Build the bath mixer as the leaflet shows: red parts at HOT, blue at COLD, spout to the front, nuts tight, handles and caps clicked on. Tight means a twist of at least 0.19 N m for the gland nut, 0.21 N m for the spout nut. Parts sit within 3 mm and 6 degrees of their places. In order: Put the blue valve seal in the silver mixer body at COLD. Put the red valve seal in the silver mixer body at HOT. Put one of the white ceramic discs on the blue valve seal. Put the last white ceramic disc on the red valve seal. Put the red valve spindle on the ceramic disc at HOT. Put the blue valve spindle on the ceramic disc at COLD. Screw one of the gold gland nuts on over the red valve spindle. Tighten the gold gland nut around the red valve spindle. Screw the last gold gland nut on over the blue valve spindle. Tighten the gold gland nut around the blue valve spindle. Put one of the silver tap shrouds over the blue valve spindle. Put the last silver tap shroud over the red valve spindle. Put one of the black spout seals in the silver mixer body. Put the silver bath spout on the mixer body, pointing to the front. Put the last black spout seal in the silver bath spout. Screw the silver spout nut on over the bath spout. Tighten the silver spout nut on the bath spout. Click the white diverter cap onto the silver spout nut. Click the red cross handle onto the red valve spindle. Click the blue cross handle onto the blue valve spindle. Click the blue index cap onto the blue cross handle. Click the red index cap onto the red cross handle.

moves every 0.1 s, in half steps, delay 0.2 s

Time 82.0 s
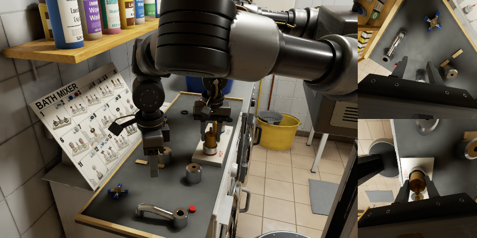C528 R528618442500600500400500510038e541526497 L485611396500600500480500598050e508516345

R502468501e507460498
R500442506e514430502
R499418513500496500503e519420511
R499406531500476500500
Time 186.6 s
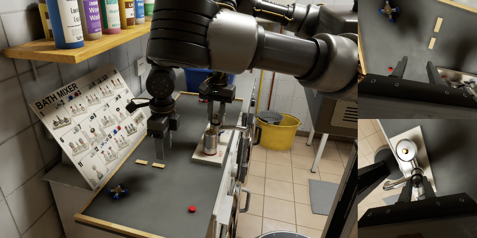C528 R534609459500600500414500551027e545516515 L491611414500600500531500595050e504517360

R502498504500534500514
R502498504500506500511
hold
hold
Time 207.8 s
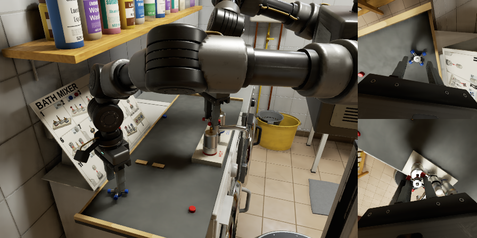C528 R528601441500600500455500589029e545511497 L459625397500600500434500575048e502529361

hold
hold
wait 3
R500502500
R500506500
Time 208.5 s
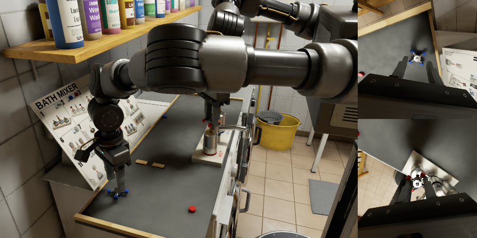C528 R528602442500600500455500589029e545512497 L459625397500600500434500575048e502529361

R502510501
R502510501
R500510500
R500510500
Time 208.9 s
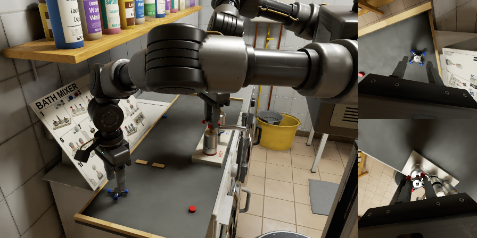C528 R528604442500600500455500589029e545512497 L459625397500600500434500575048e502529361

R500510500
R502510501
R502510501
R502510501
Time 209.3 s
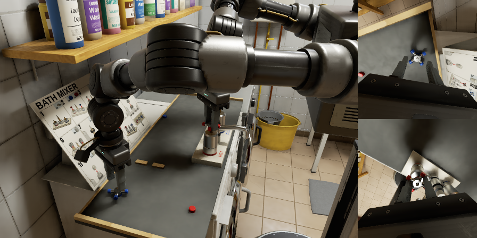C528 R528606442500600500455500589029e544514497 L459625397500600500434500575048e502529361

R500510500
R500510500
R500510500
R500510500
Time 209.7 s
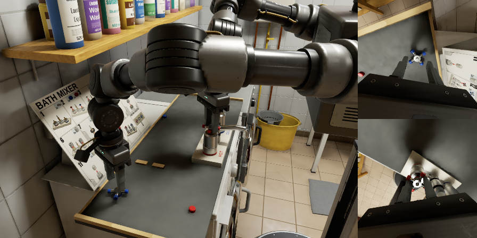C528 R528608442500600500455500589029e544515496 L459625397500600500434500575048e502529361

hold
R500512500
R497500500
R500500500
hold
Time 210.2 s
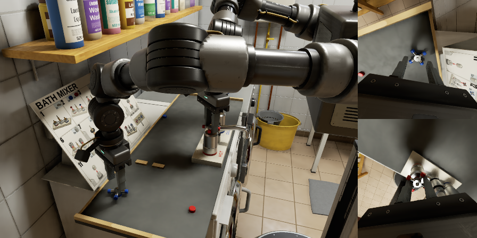C528 R528608442500600500455500589029e544516496 L459624397500600500434500575048e502529361

hold
hold
hold
R500500500500500500518 L500502500
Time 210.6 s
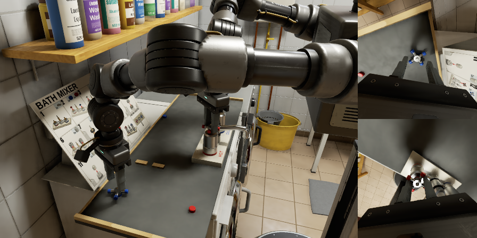C528 R528608442500600500455500589029e544516496 L459625397500600500434500575048e502529361

L502508501500496500500
L503516503500494500500
L502530501500494500500
L500538500
L500536500
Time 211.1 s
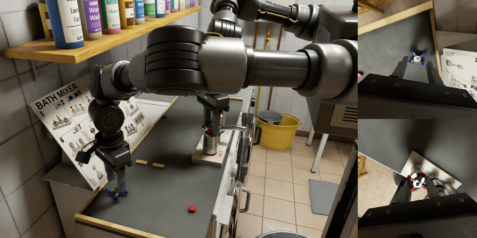C528 R528608442500600500455500589045e544516496 L459626397500600500432500573048e502530361

R502498501 L500524500
R502486501 L503514500
R502470501 L502504501500500500472
R501444508
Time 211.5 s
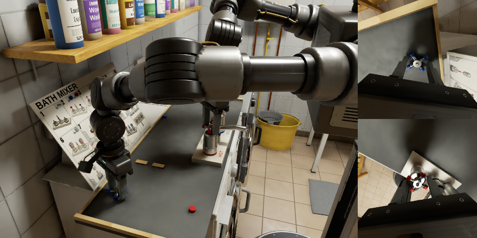C528 R528608442500600500455500589047e544516496 L459633397500600500431500572048e502534362

R501426523500502500503
R502428552500508500500e521446555
R505448582500516500500e528442575
R506468609498522499500e532454597
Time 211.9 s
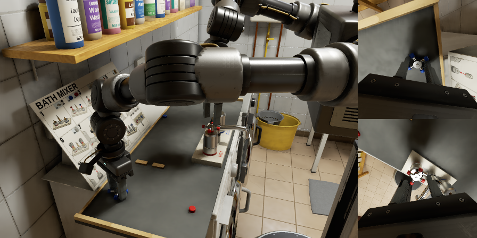C528 R528598443500600500456500590047e546509499 L459633397500600500431500572031e501535362

R506480627498526499500e533472614 L502498501
R506494636500526500500e533494620 L503488503
R505504637500526500500e538504618 L506474508
R507514634501526498500 L523456523500504500500
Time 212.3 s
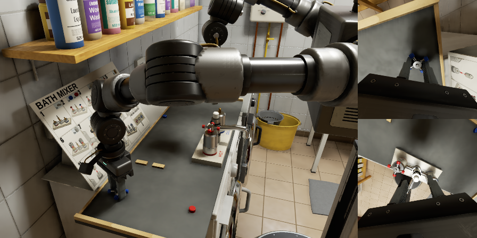C528 R529590463500600499468500595050e551500518 L459633397500600500431500572029e501535362

R507518631501526498500 L542446540500506500500
R507524634501526498500 L561446558500506500500
R506524633500526500500 L573458569500506500500
R506524636500526500500e560520590 L579474577500508500500e499476528
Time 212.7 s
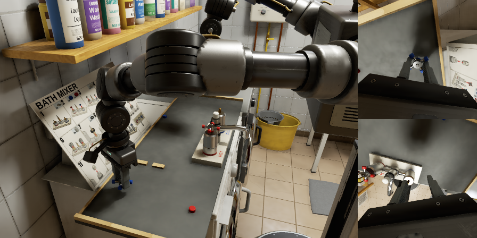C528 R530592491500600500486500599050e559503541 L464626401500600500433500574029e502530361

R506524633502524501500e561518580 L582490580498510499500
R504526629502524501500e558520570 L582498582500510497500
R505530619500522500500 L583500581501508498500
R505542592500518500500 L583500581501508498500
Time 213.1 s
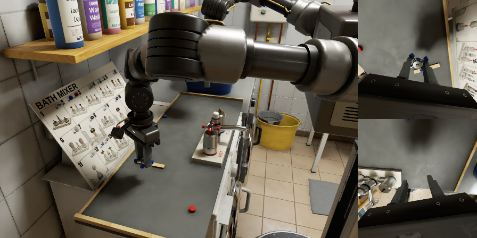C528 R531597517500600499504501600050e571507560 L478620416499600500437500577029e502525366

R504554562501510498500 L582498580500508500500
R501552533503504500500 L582492580500510500500
R499540513 L580480578500510500500e509486575
R499522502 L576460572501508498500e514468568
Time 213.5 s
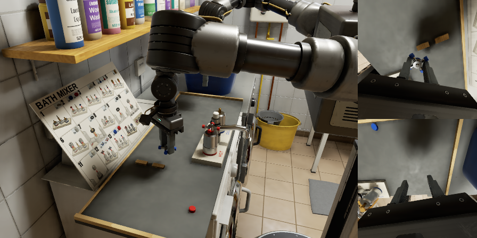C528 R532605537500600499516501599050e579514570 L495620433500600500441500581029e502525378

R501512498 L568438565501506498500
L562422560500506500500e528432556
L559418557500506500500e536422559
L562424560498506499500e538430557
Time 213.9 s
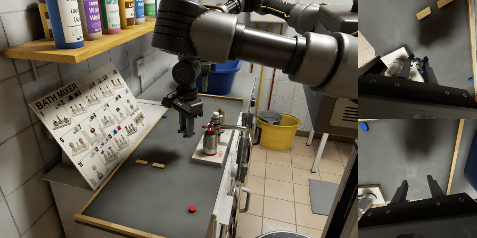C528 R532611539500600500516500599050e578518570 L510613448500600500446500584029e504520391

L567438564500506497500e537452561
L574460573500508500500
L577484576500508500500
L574508573500508500500
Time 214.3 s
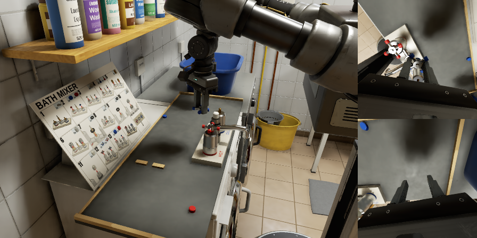C528 R532611538500600500516500599050e578518570 L523598460500600500450500586029e512506403

L564524564501508498500
L542530543
L524526521
L508518507
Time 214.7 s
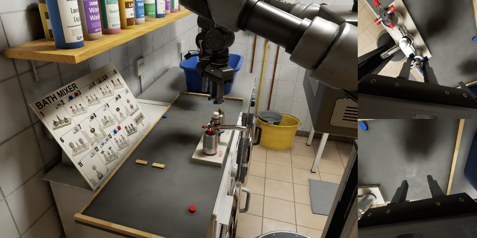C528 R532611539500600500516500599050e578518570 L537598474500600500454500589029e519507420

L502512501
hold
hold
hold
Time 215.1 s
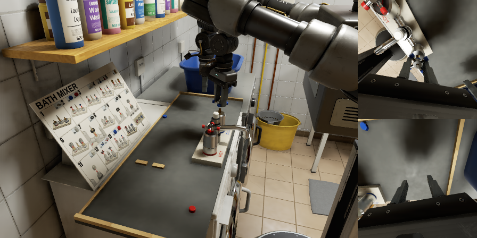C528 R532611538500600500516500599050e578518570 L540602477500600500455500589029e520510423

hold
hold
L501502498
L501506498
L500510500
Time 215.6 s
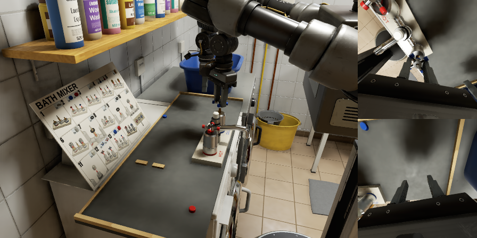C528 R532611538500600500516500599050e578518570 L540602477500600500455500589029e520511423

L500510500
L500512500
L500512500
L500512500
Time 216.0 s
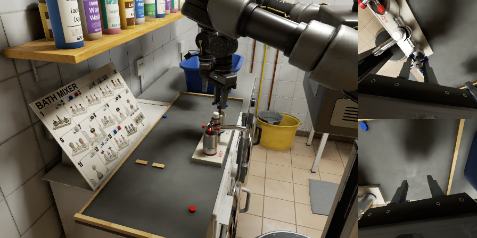C528 R532611538500600500516500599050e578518570 L540604477500600500455500589029e519512424

L501510498
L501512498
L500512500
L500512500
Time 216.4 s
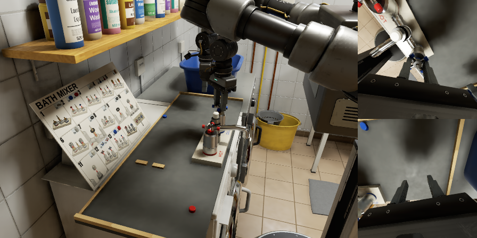C528 R532611538500600500516500599050e578518570 L540607477500600500455500589029e519514424

L500510500
L500510500
hold
hold
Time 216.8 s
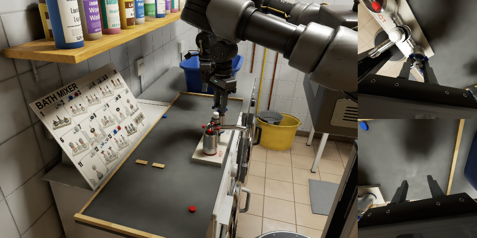C528 R532611538500600500516500599050e578518570 L540608477500600501455500589029e519515424

L500500500
hold
hold
hold
hold
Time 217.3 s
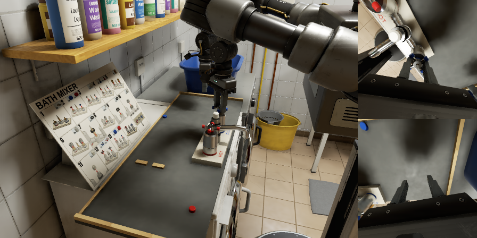C528 R532611538500600500516500599050e578518570 L540608477500600500455500589029e519515424

hold
L500500500499500502518
hold
hold
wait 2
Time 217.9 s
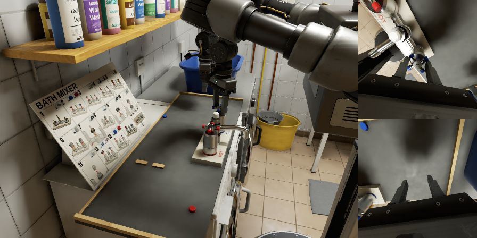C528 R532611538500600500516500599050e578518570 L540608477500600500455500589047e519515425

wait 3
R498498499500500500482 L500492500
R497492497 L500478500
R484494491500502500500 L498458496500500500485
R466506481500504500500 L495438490
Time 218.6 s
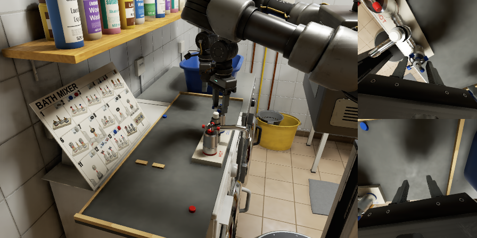C528 R532611538500600500516500599039e578518570 L540607477500600500455500589047e519514425

R443520468500506500500 L482436469
R422530458500506500500 L462450440
R407534451500508500500 L445474412
R402536448502508501500 L433492391e454486385
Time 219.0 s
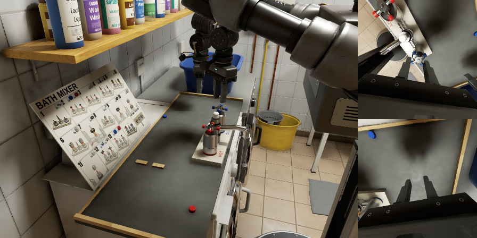C528 R524613534500600500520500598032e572519566 L538596474499600500455500589032e519507420

R402536448502510501500 L432506377e455496375
R405534451502510501500 L438514374e462506374
R409534452499508502500 L445524375e467514370
R415532457500508503500 L451534374
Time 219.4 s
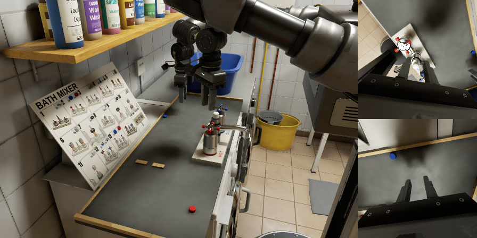C528 R504620524501600500526500597032e557526550 L525594452500600500455500589032e511504399

R431528466502506501500 L458544372
R453520478502504501500 L466554375
R475514489 L475558374
R491510498 L480558374e506544378
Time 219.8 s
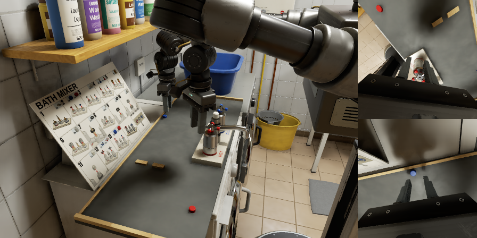C528 R489626516501600500530500595032e546534530 L516602426500600500455500589032e506509374

R500506500 L486558373e516546376
R502502501 L489558373e526546376
L492558381e532546385
L493554398e533542404
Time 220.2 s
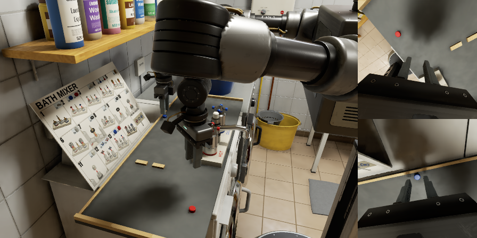C528 R487628515500600500531500595032e544537525 L512614401500600500455500589032e507518349

L495550429e524538436
L496542465
L499534489
L500520500
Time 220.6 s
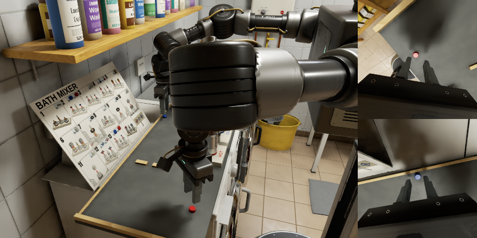C528 R487628515500600500530500595032e544537525 L511625382500600500455500589032e513527329

hold
L500502500
hold
R500500500
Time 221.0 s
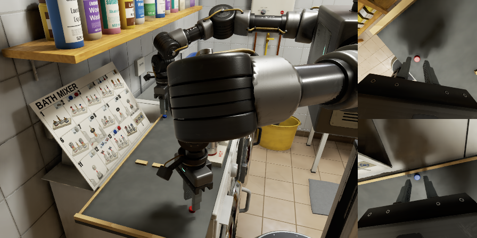C528 R487628515500600500531500595032e545537525 L510628382500600500455500589032e513531329

hold
hold
hold
R500510500
R497522500
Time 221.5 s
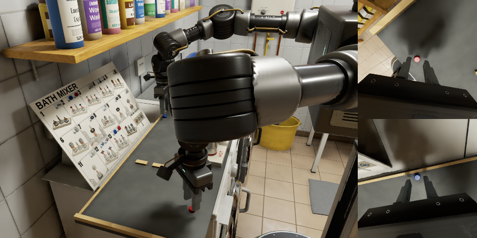C528 R487628515500600500531500595032e544537525 L510628382500600500455500589032e513531329

R499530502
R499528502
R500518500
R501508498500500500476
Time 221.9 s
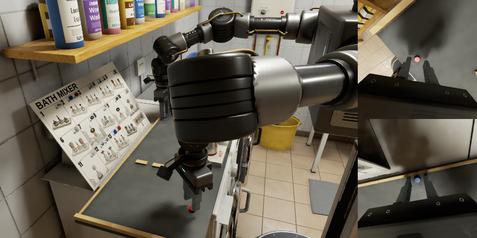C528 R487632515500600500531500595032e544540524 L510628382500600500455500589032e513531329

R500500500
hold
hold
hold
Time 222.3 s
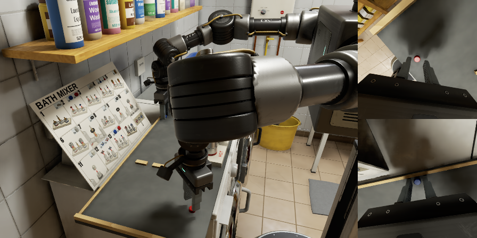C528 R487634515500600500531500595021e544542523 L510628382500600500455500589032e513531329

hold
R501498498
R501486498
R507472495500496500500
R524456484500482500500
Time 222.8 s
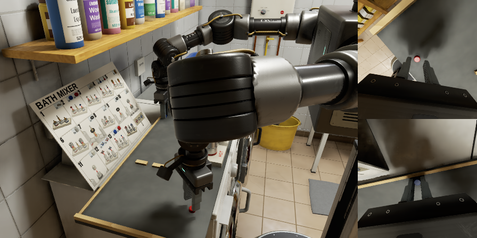C528 R487634515500600500531500595017e544542523 L510628382500600500455500589032e513531329

R545448470500462500500
R565448456500446500500
R579458444498436499500e523440541
R587472438498428499500
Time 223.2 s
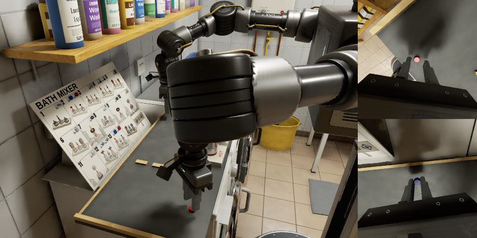C528 R492625511499600501514500599017e546534529 L510628382500600500455500589032e513531329

R591480436500422497500
R589474437500426497500
R584458441498432499500
R576438447498438499500e514438496
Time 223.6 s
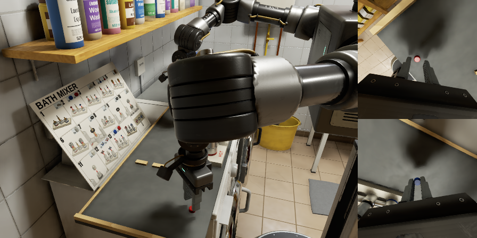C528 R510619499499600500464499593017e550524536 L510628382500600500455500589032e513531329

R569426452500442497500e516428490
R568426450501444498500e516430482
R570434447501442498500
R572454449500440497500
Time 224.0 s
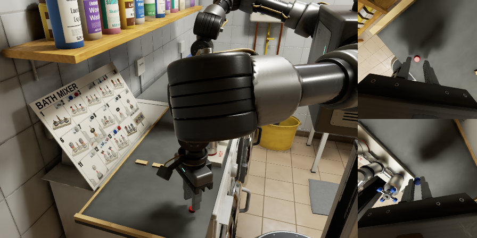C528 R524607489499600500429500570017e553512536 L510628382500600500455500589032e513531329

R568474453500442497500
R550496464498458499500
R528506480500476500500
R511510491
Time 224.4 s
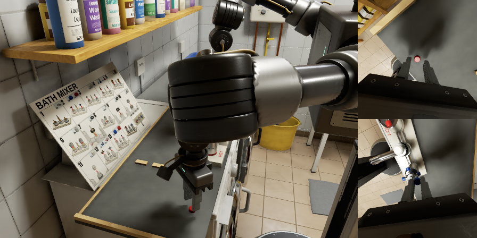C528 R538599479500600500407499538017e555503533 L511628382500600500455500589032e513531329

R503508497
hold
hold
hold
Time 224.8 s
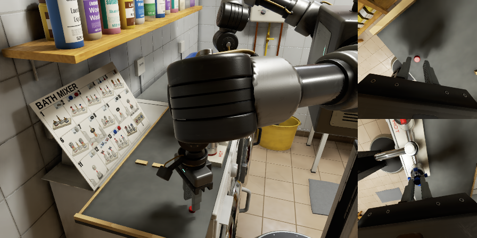C528 R540600477500600500405500531017e554503531 L510628382500600500455500589032e513531329

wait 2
R500502500
R500506500
R500508500
R499510502
R499510502
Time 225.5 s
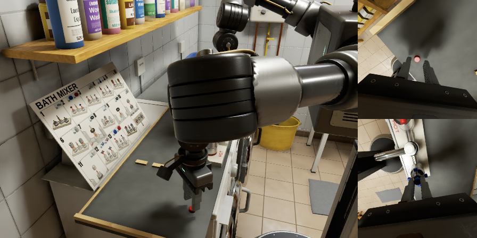C528 R540601477500600500405500532017e554504530 L510628382500600500455500589032e513531329

R502510501
R502510501
R500510500
R500510500
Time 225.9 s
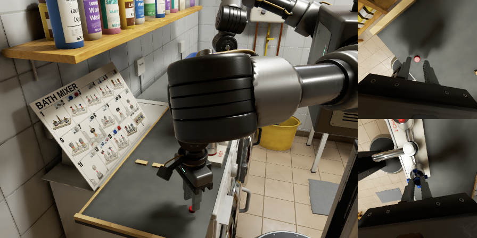C528 R540603477500600500405500532017e553506530 L510628382500600500455500589032e513531329

R500514500
hold
R499500502
hold
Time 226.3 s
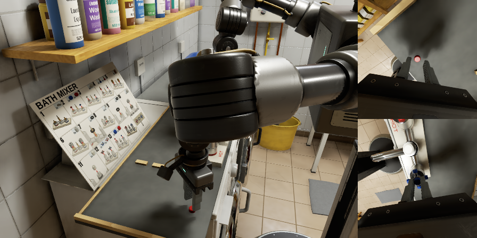C528 R540604477499600500405499532017e553506530 L511628382500600500455500589032e513531329

hold
hold
hold
hold
